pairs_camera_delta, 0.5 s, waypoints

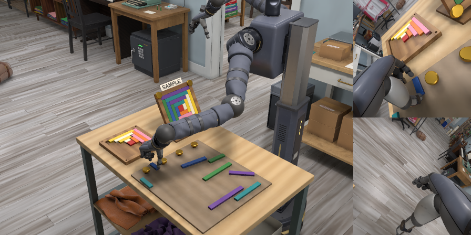R 120 -448 2047, 2 86 51, -76 -32 57, 96, tips 15 -12 123, 21 106 124, 4 106 125, -13 107 122, -28 104 102. L -93 184 1578, 2 86 51, 63 38 -67, 28, tips 15 -17 124, 15 -76 125, 6 -44 74, -10 -40 66, -22 -39 59. Base. Camera 992, -2 -86 -51

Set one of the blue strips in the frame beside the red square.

R: position x=+0 y=+0 z=+0 | L: position x=+1 y=+0 z=+0 rotation rx=+0.0 ry=+0.0 rz=+0.0 grip=+10 thumb thumb_x=+0 thumb_y=+7 thumb_z=+0 index index_x=+0 index_y=-7 index_z=+0 middle middle_x=-1 middle_y=+0 middle_z=-1 ring ring_x=+0 ring_y=+0 ring_z=+0 little little_x=+0 little_y=+0 little_z=+0 | base forward=+0 left=+0 turn_left=+0.0
